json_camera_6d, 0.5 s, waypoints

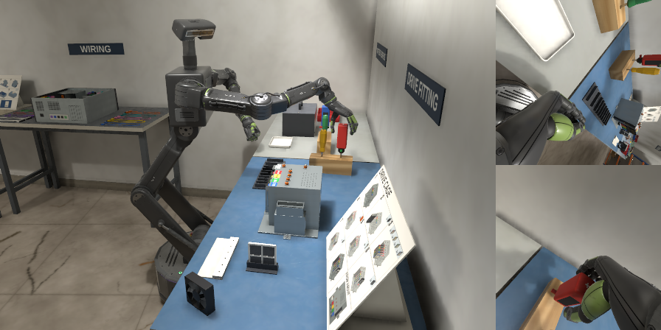R 419 -152 1668, 3 93 36, 96 8 -27, 65, tips 15 7 125, 21 87 125, 4 87 126, -13 88 122, -28 90 109. L 31 -162 1950, -6 33 -94, -55 -80 -24, 0, tips 15 -44 124, 21 -54 126, 4 -51 125, -13 -51 121, -28 -53 109. Base. Camera 676, -3 -93 -37
{"right": {"position": [0.419, -0.152, 1.668], "rotation": [0.276, -0.355, 0.893, 0.961, 0.076, -0.267], "gripper": 0.065, "thumb": [0.015, 0.007, 0.125], "index": [0.021, 0.087, 0.125], "middle": [0.004, 0.087, 0.126], "ring": [-0.013, 0.088, 0.122], "little": [-0.028, 0.090, 0.109]}, "left": {"position": [0.031, -0.162, 1.950], "rotation": [0.832, -0.506, -0.227, -0.552, -0.798, -0.241], "gripper": 0.000, "thumb": [0.015, -0.044, 0.124], "index": [0.021, -0.054, 0.126], "middle": [0.004, -0.051, 0.125], "ring": [-0.013, -0.051, 0.121], "little": [-0.028, -0.053, 0.109]}, "base": [0.000, 0.000, 0.000]}

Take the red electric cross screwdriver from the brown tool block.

{"right": {"position": [0.420, -0.133, 1.676], "rotation": [0.275, -0.356, 0.893, 0.961, 0.075, -0.266], "gripper": 0.066, "thumb": [0.015, 0.006, 0.125], "index": [0.021, 0.087, 0.125], "middle": [0.004, 0.087, 0.125], "ring": [-0.013, 0.088, 0.122], "little": [-0.028, 0.090, 0.109]}, "left": {"position": [0.031, -0.162, 1.950], "rotation": [0.832, -0.506, -0.228, -0.552, -0.798, -0.243], "gripper": 0.000, "thumb": [0.015, -0.048, 0.123], "index": [0.021, -0.051, 0.125], "middle": [0.004, -0.050, 0.125], "ring": [-0.013, -0.051, 0.121], "little": [-0.028, -0.053, 0.109]}, "base": [0.000, 0.000, 0.000]}
